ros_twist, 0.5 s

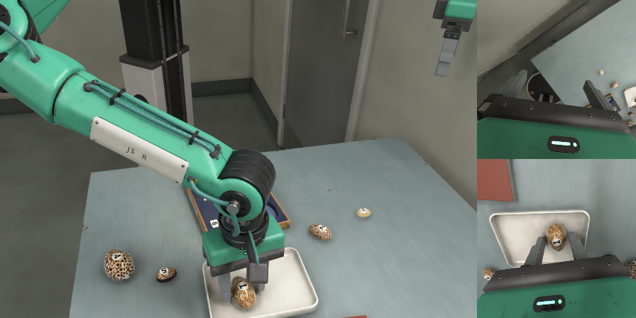R 482 -535 877, -1 0 -100, -64 -77 0, 46. L 651 -14 1108, 0 0 -100, 0 -100 0, 110. Camera 682 -893 1412, -41 71 -58, 87 50 0

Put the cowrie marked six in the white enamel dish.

right_twist: {linear: {x: -0.017, y: 0.020, z: 0.096}, angular: {x: 0.00, y: 0.00, z: 0.00}}
right_gripper: {position: 0.043}
left_twist: {linear: {x: 0.000, y: 0.000, z: 0.000}, angular: {x: 0.00, y: 0.00, z: 0.00}}
left_gripper: {position: 0.110}
